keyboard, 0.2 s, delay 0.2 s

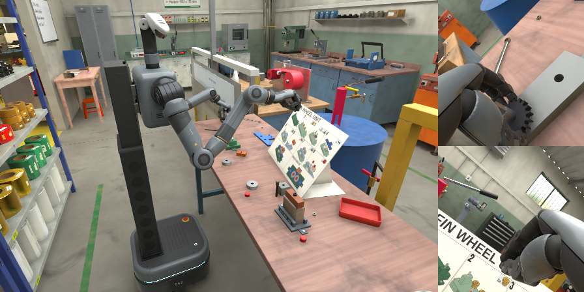R 335 368 1110, 63 77 11, 76 -64 14, 0, tips 16 42 123, 24 53 125, 6 50 124, -13 41 61. L 29 629 1729, 0 100 1, -99 0 -13, 46, tips 16 -16 124, 26 -79 125, 6 -79 124, -13 -40 61. Base. Camera 1485, -1 44 90, 100 3 0

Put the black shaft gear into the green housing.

L> r11 x14 thumb -1 10 3 index 0 -5 1 middle 0 -4 1 ring 0 -1 -1
